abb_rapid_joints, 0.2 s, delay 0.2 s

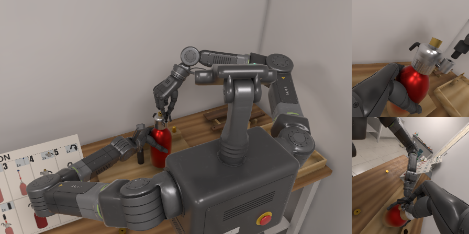R joints 104 32 -91 91 128 -66 -43, 427 -21 291, -3 4 -100, -15 99 5, 0, tips 15 37 125, 16 56 126, 6 44 65, -10 43 58, -21 41 52. L joints 63 42 -85 105 51 -18 85, 462 -17 122, -15 -82 -55, -98 18 -1, 83, tips 12 6 124, 21 -92 125, 4 -92 127, -13 -93 122, -28 -87 110. Torso joints 363. Base. Camera -443 359 1002, 71 -34 -61, -43 -90 1
T_ROB_R: MoveAbsJ [103.5,32.1,-91.4,91.4,128.4,-65.6,-43.2], vmax, fine, tool0;
T_ROB_R: g_MoveTo 0.0;
T_ROB_R: Set_thumb [15.0,37.3,124.6];
T_ROB_R: Set_index [16.1,55.7,126.1];
T_ROB_R: Set_middle [6.2,44.2,64.9];
T_ROB_R: Set_ring [-10.0,42.6,57.8];
T_ROB_R: Set_little [-21.4,40.9,52.5];
T_ROB_L: MoveAbsJ [62.6,42.4,-85.2,105.1,50.8,-18.1,85.1], vmax, fine, tool0;
T_ROB_L: g_MoveTo 82.8;
T_ROB_L: Set_thumb [12.3,6.0,124.0];
T_ROB_L: Set_index [21.1,-91.7,124.7];
T_ROB_L: Set_middle [3.9,-92.0,126.9];
T_ROB_L: Set_ring [-13.0,-93.2,122.3];
T_ROB_L: Set_little [-28.1,-86.8,109.6];
Set_torso [362.7];
Set_base [0.0,0.0,0.0];

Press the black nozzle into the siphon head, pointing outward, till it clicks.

T_ROB_R: MoveAbsJ [101.2,32.3,-90.9,91.1,128.3,-65.3,-45.9], vmax, fine, tool0;
T_ROB_R: Set_thumb [16.1,44.4,122.5];
T_ROB_R: Set_index [16.8,49.1,123.6];
T_ROB_R: Set_middle [6.2,44.2,65.0];
T_ROB_R: Set_ring [-10.1,42.7,57.8];
T_ROB_R: Set_little [-21.0,40.9,52.5];
T_ROB_L: MoveAbsJ [63.2,42.3,-85.6,105.2,51.4,-18.7,85.1], vmax, fine, tool0;
T_ROB_L: g_MoveTo 67.8;
T_ROB_L: Set_thumb [12.3,-36.0,125.0];
T_ROB_L: Set_index [19.7,-61.9,122.6];
T_ROB_L: Set_middle [3.8,-63.0,119.0];
T_ROB_L: Set_ring [-11.6,-87.3,122.1];
T_ROB_L: Set_little [-27.7,-84.2,110.2];
Set_base [0.0,0.2,0.0];
